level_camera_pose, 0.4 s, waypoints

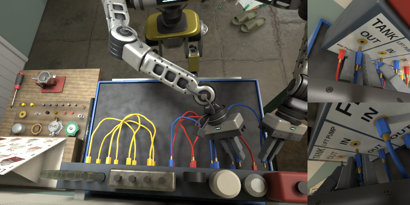R 171 609 69, 43 48 -77, -72 69 3, 15. L 249 607 65, -38 58 -72, -86 -50 5, 15. Base. Camera 748, -11 92 38, 99 12 0
R543652267543548423428569503015 L562652266462558428414450505015 B500500500

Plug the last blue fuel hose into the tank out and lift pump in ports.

R543652267541548423428569505000 L562652266463558427414450505000
